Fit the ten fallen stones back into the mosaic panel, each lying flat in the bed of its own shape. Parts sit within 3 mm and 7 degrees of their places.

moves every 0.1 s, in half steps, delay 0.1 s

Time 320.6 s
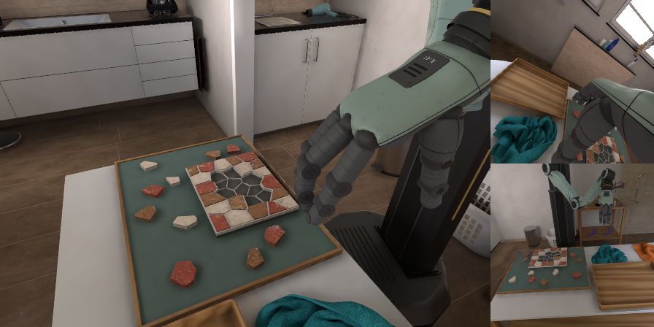C534 R536555314500600500401500487115t519487648i527625649m505626650r484626645e591551385

hold
R500494500
R500482500e500482500
R500466500e500466500
R502452501e499456497
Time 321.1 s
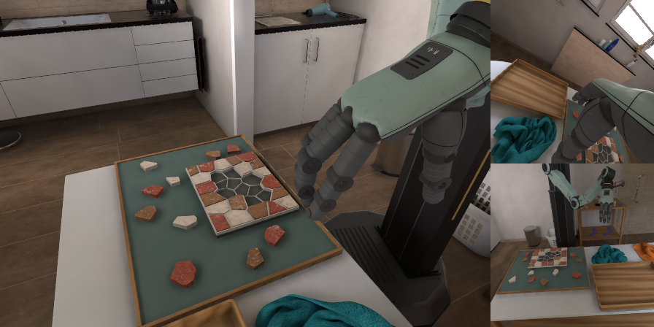C534 R536553314500600500401500487115t519487648i527625649m505626650r484626645e591549385

R501452503e499456497
R500454500e498458499
R500462500e500460500
R500462500e500460500
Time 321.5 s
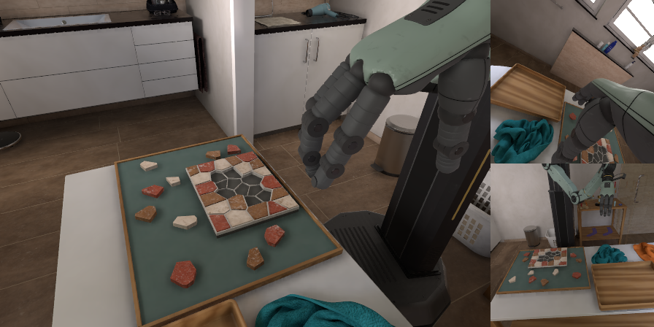C534 R536542314500600500401500487115t519487648i527625649m505626650r484626645e590539385

R500466500e501462503
R500478500e502472505
hold
hold
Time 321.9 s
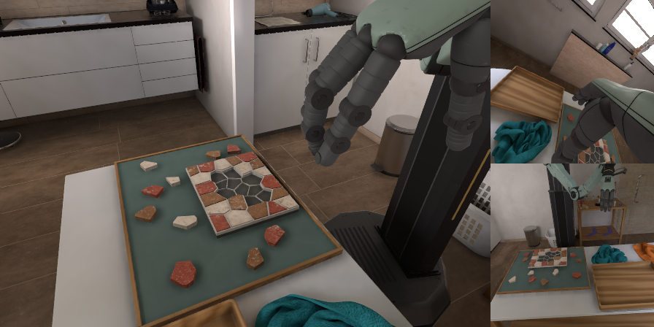C534 R536536314500600500401500487115t519487648i527625649m505626650r484626645e591531385

hold
hold
hold
B502500503
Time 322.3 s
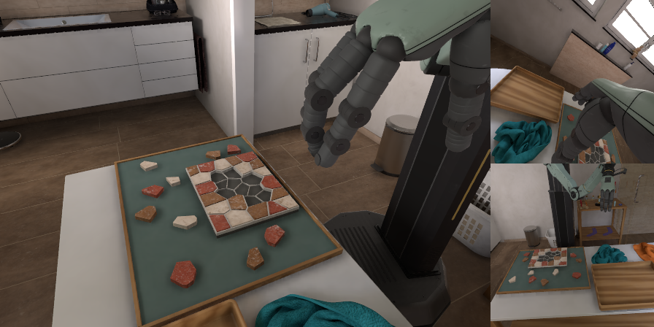C534 R536536314500600500401500487115t519487648i527625649m505626650r484626645e591531385

B510500513
B521501527
R496502498 B531501540
R495504496 B537502547
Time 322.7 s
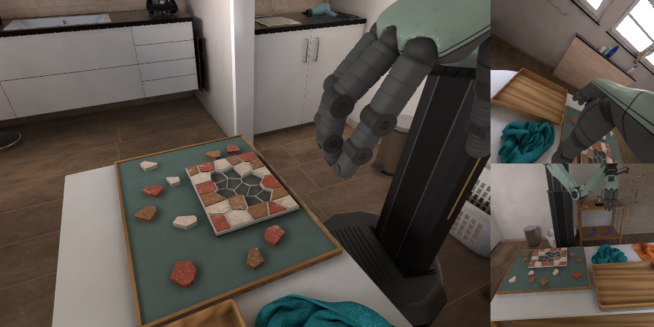C534 R539535309500600500401500483115t519487648i527625649m505626650r484626645e589531383

B539502550
B536502547
B530501540
B522501528
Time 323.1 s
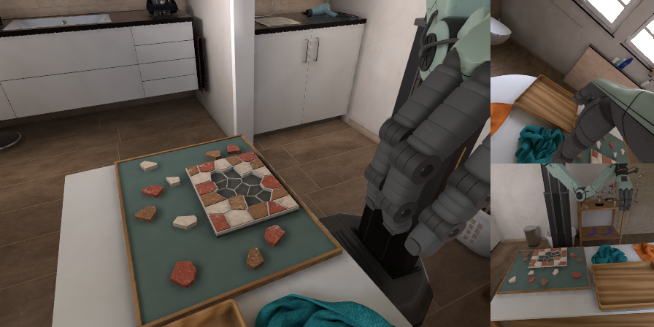C534 R547536290500600500406500467115t519487648i527625649m505626650r484626645e586531373

B511500514
R498498504
hold
R503496503
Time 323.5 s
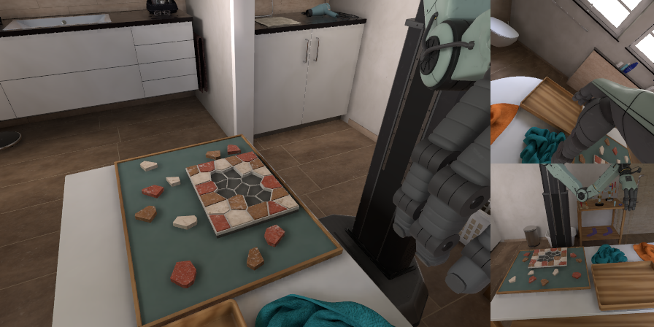C534 R549536287500600500407500464115t519487648i527625649m505626650r484626645e584531369

hold
hold
hold
Ri498500500m500489500r500496501
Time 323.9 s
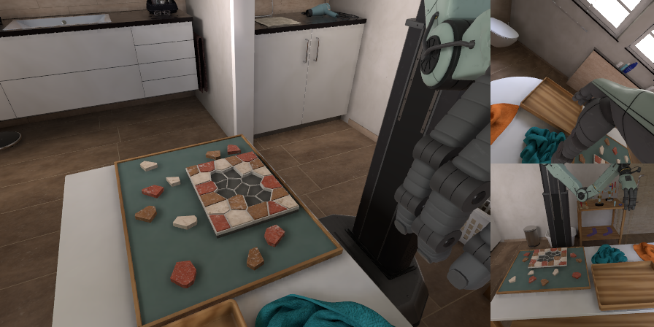C534 R549536287500600500407500463115t519487648i527625649m505626650r484626645e584531369

Ri496500500m500459491r499473498
Ri494500499m501436465r501433476
Ri494500499m503445447r503432446
Ri497501500m501473458r503460441
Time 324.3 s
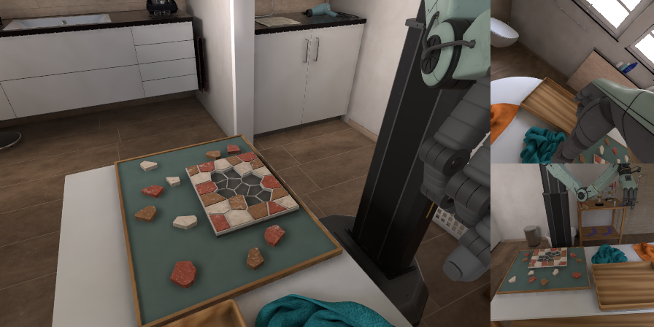C534 R549536287500600500407500463090t519487648i522624649m507567626r484571632e584531369

Ri498501500m501494477r502490462
Rm501499490r500501488
Rr500500496
R496502505t500502501i500498501m500499498
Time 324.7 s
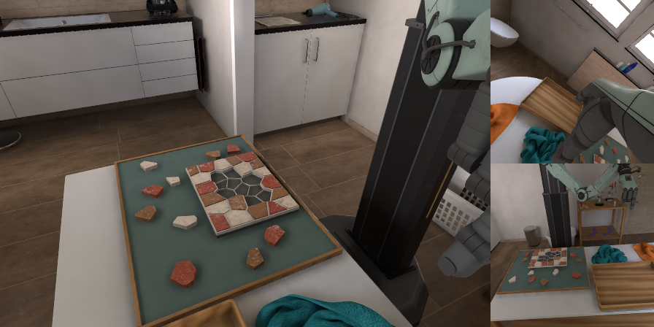C534 R549536287500600500407500463083t520487647i520625648m508553590r486549582e584531369

R491506518496504500500t500506501i500495501
R482512534493506501500t500509501i500491501
R468518556488510502500t500511501i500491501
R455524577485514500500t500509500i500491499
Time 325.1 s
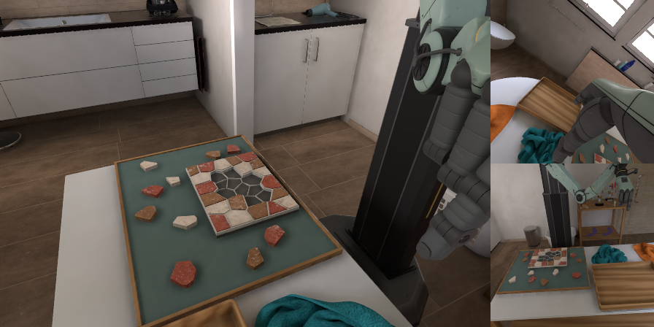C534 R546538292499600496406498466071t520494648i520616651m508552589r486548580e584535373

R445532592484516502500t500506500i500491499
R440534603486516503500t500503498i500491500
R444534609490516503500t500503498i500491495
R448532611493516501500t500506500i500490490
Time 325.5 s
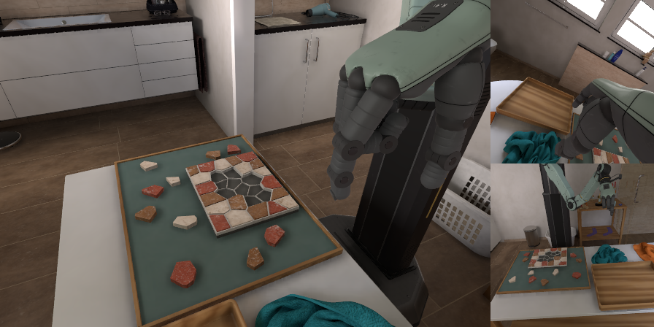C534 R534544313497599484403493479056t520503649i520604650m508552589r486548580e580549390

R450532611495514502500t500508500i501490485
R454532611499514502500t500509495
R460532613502514501500t500511487i501497492
R464532615503512499500t502511482i501497496
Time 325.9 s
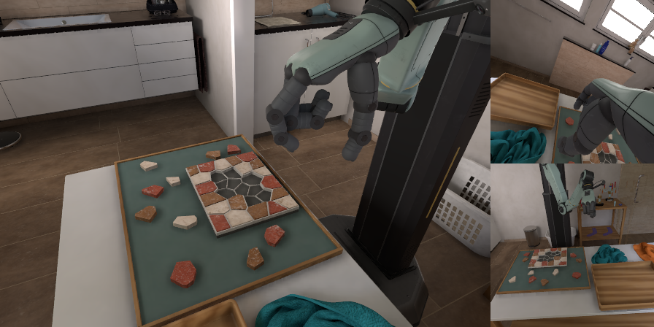C534 R523551337494598480401492490039t520514646i521591634m508552589r486548580e579559409

R467530616505512498500t501504490i501498497
R471530618505512498500t501503493
R476530618508510497500t499500501i500499499r500500499
R482530618508510497500t500499500i499500500
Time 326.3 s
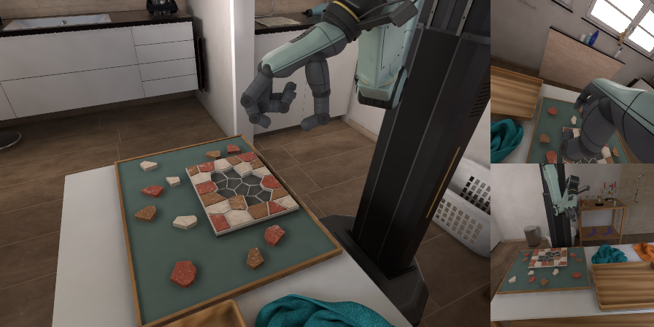C534 R516558364494598483400494498029t522522631i522589630m508552589r486548580e582565427

R486530618509512495500t501502497i500501500
R490530619509512493500t500503499i500497500m500500499
R494530619509510493500t500500499i500500501m501500500
R499530618510510491500t500500499i500501500m500500501r500500501
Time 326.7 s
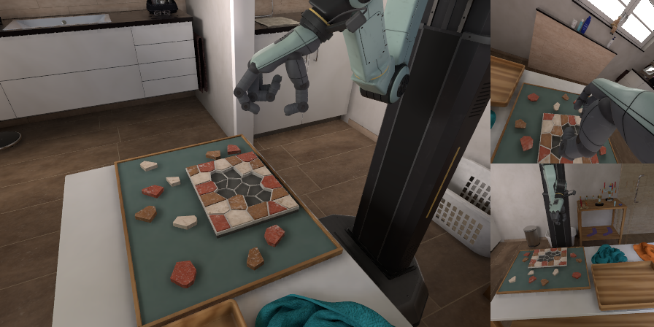C534 R513564387497599488400498505028t522523630i522588630m508552589r486548579e590567442

R502530616511510489500m500500501
R506532611509510489500
R511532606507510488500
R514530599507510488500
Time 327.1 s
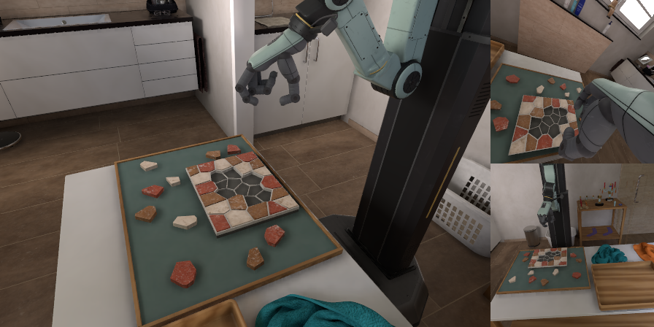C534 R515572417506600494401506513028t522523629i522589630m508552590r486548580e601567450

R513526585506508490500
R512522572506508492500
R509516551503506493500
R504510528502502494500
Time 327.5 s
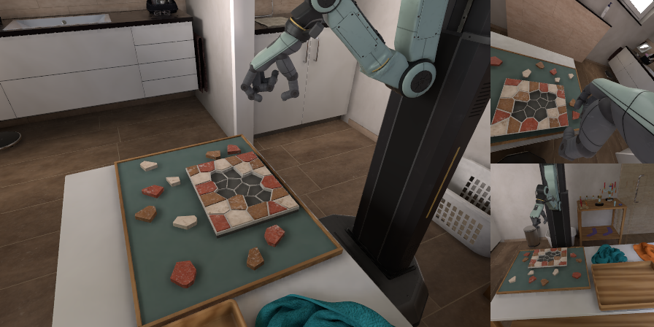C534 R518577433512599496403513519028t522523629i522589630m508552590r486548580e609566450

R502506512
R500502504
hold
hold
hold
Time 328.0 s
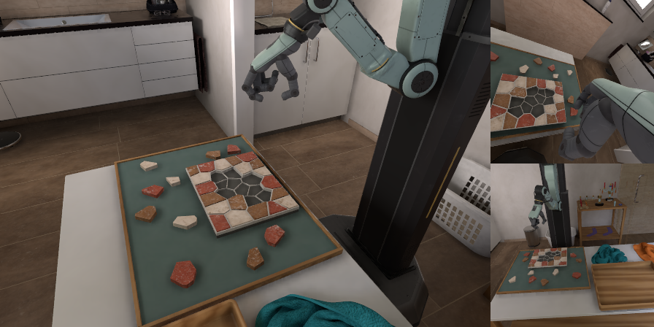C534 R519578437515599497403515520028t522523629i522589630m508552590r486548580e610566449

R498500499500502500500
hold
hold
hold
R492506492500490500500t500501500i500498500
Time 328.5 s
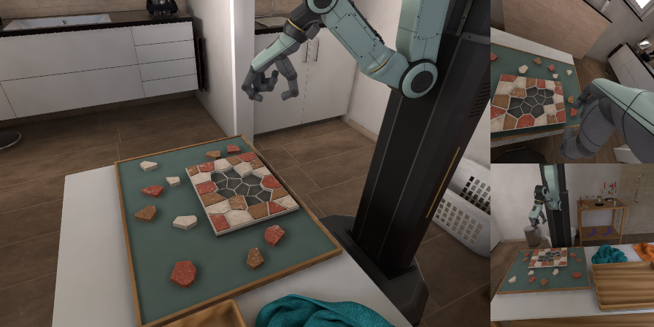C534 R518578437515599497403515521028t522523629i522589630m508552590r486548580e610566449

R482514482501478503500m500500499r500500499
R470522468501464503500t500504499i500495499m500500497r500500497
R460530455500452504500t500501500i500499500m499500500r501500500
R447540444498440506500i500501500m500500501r500500501
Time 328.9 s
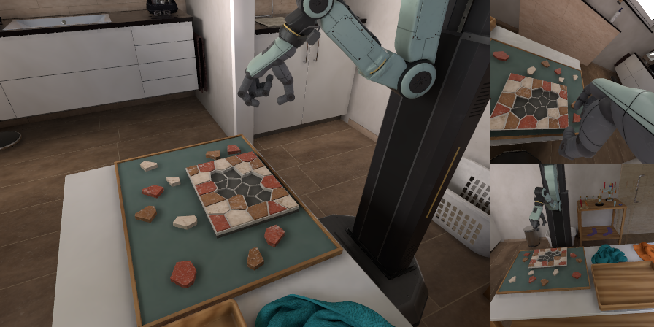C534 R515581433514599500401514505025t522525629i522587630m508552589r486548579e608566449

R442546437498430506500
R438546436498426506500
R438548436496426505500
R437548437494426504500
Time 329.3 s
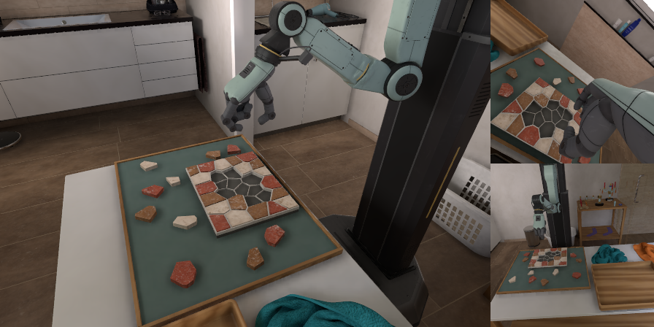C534 R504589422510599505408512462025t522525629i522587630m508552589r486548580e598567447

R437546437493426506500
R441544439491430505500
R444542442492434503500
R450538449495440502500
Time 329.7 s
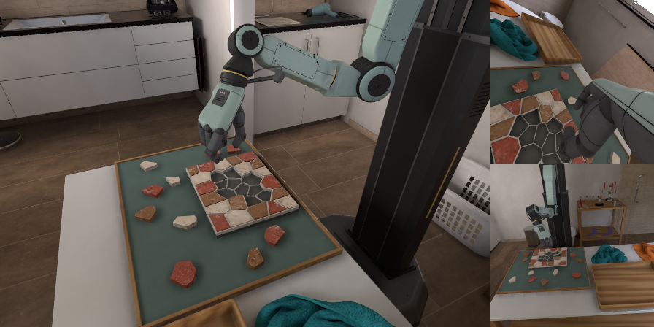C534 R488601406504600506449507414025t522525629i522588630m508552590r486548580e579566444

R454536453495446502500
R455534456493450501500
R462530461495454502500
R466526467496460500500
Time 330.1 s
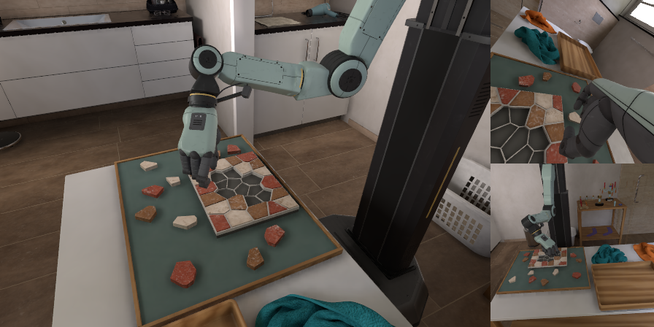C534 R477610395501600503489503401025t522525629i522588630m508552590r486548580e559561440

R468526467496462500500
R467524469497464501500
R472522473497470501500
R477518477497474501500
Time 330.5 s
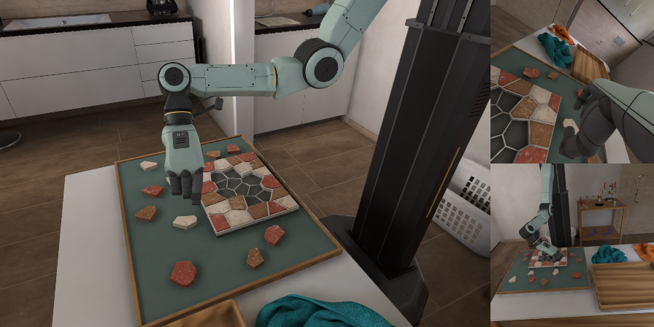C534 R470616388500600501520501402025t522525629i522588630m508552590r486548580e542552435

R479518478498476499500
R482516482498480499500
R489514489498486499500
R496508494499492502500
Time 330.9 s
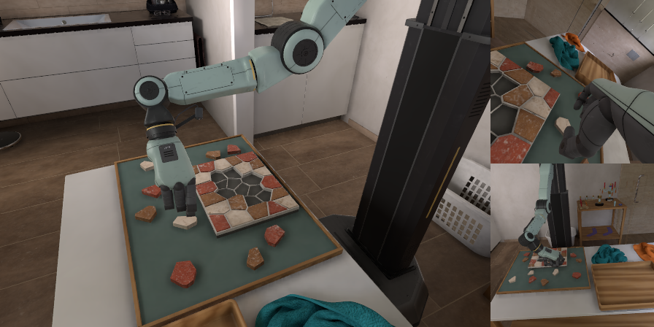C534 R465620383501600499538499408025t522525629i522588630m508552590r486548580e529542430

hold
R500500500500500500500
hold
hold
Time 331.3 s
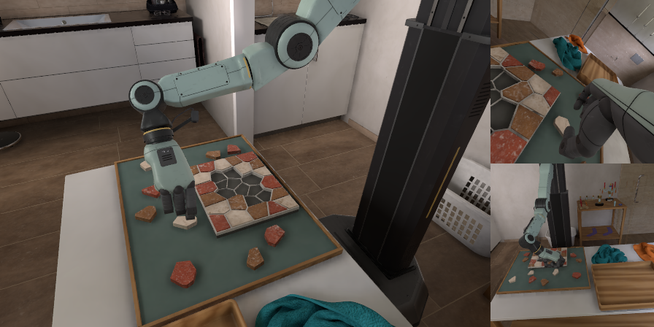C534 R465621382500600499542499409025t522525629i522588630m508552590r486548580e526539429

hold
R502504501
R502516501e502518501
R500526500e502532501
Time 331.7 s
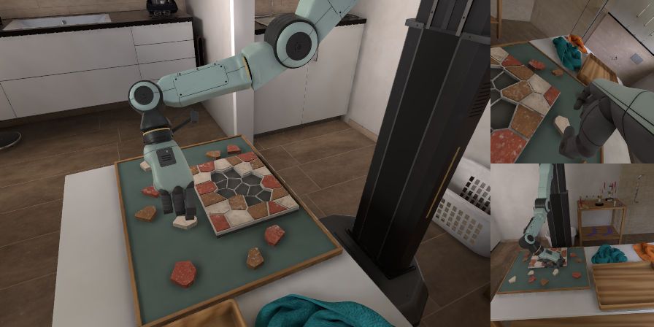C534 R464622382501600499541499409025t522525629i522588630m508552590r486548580e526539429

R500524500e502530501
R498512499e500514500
R500502500e500502500
hold
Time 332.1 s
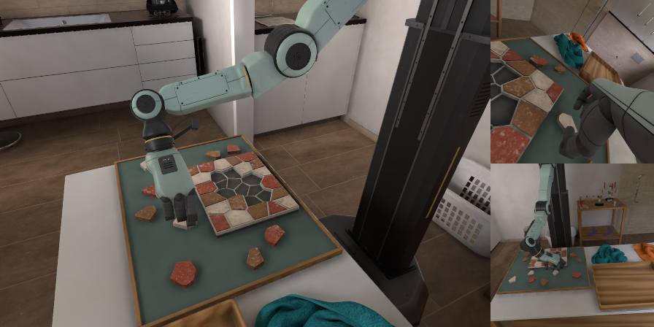C534 R464626382501600499541499409025t522525629i522588630m508552590r486548580e526544429

hold
hold
R501510498500502500500
R503520499
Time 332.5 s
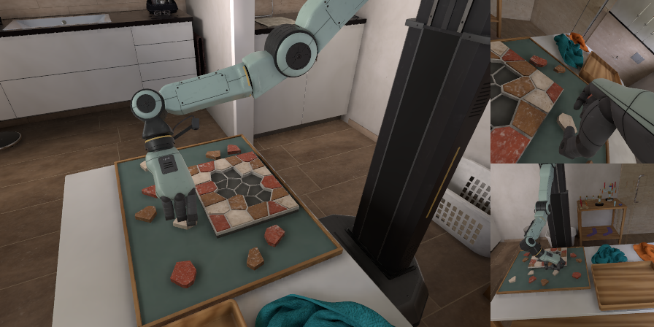C534 R464626382501600499541499409025t522525629i522588630m508552590r486548580e526544429

R503522499500502500500
R503522499
R500518500
R500510500
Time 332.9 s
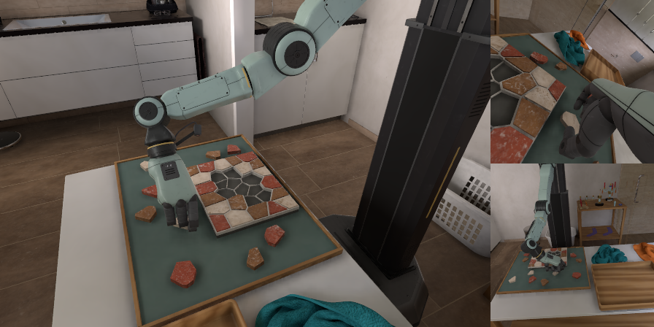C534 R465630382501600499540499408025t522525629i522588630m508552590r486548580e525543429

R500504500
hold
R500500500
hold
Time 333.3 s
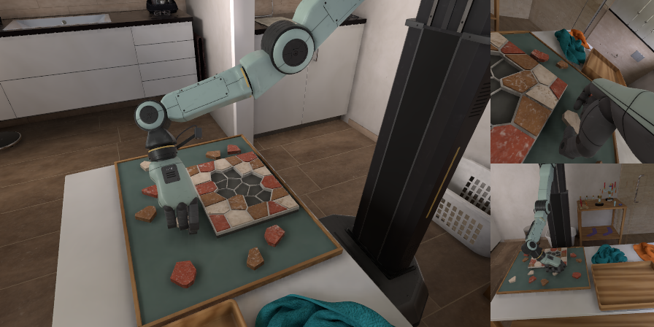C534 R465633382501600499540499408025t522525629i522588630m508552590r486548580e524542428

hold
Rt500504500i500497500
Rt500505500i500495501
hold
Rt500503500i500495500
Ri501494500
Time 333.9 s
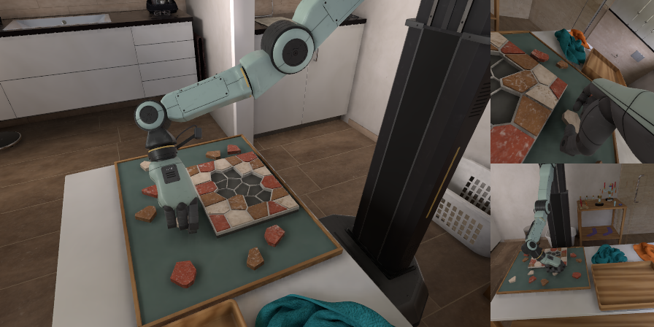C534 R465633382501600499540499408019t522530629i523583631m508552590r486548580e524542428

Ri501494500
Rt500498500i500499500
Rt501502499i501497498m500500499r500500499
Rt501505498i501494497m500499496r500500496
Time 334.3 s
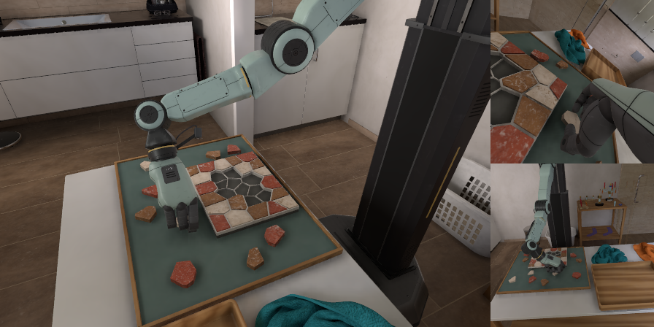C534 R465632382501600499540499408016t522530629i523579631m508552590r486548580e524542428

Rt501510497i502490496
R500490500m500500496r500500496
R500476500m500500496r500500497
R503472503500508500500i501490496m500500496r500500497
